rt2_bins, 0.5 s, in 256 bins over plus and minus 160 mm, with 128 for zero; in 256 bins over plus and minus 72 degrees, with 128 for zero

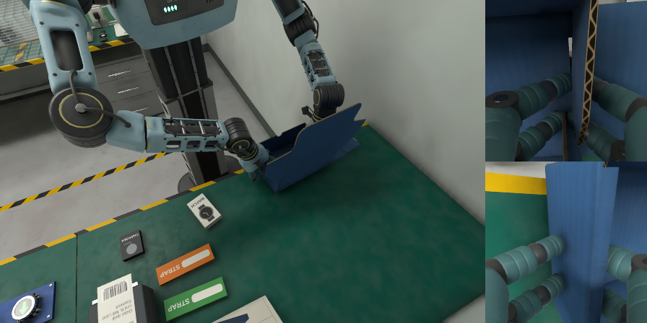R 386 33 48, 3 38 -93, 6 92 38, 4, tips 19 -7 127, 19 13 129, -19 13 129, -19 -7 127. L 396 250 19, 0 0 -100, 14 99 0, 0, tips 18 13 130, 19 -1 128, -19 -7 130, -19 7 131. Base. Camera 724 -239 659, -53 31 -79, 56 83 -5

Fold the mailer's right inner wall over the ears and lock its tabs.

0 128 129 119 88 131 128 254 128 127 129 128 130 129 128 130 130 128 126 130 127 128 123 128 128 128 255 128 128 128 128 128 128 128 128 128 128 128 128 128 128 128
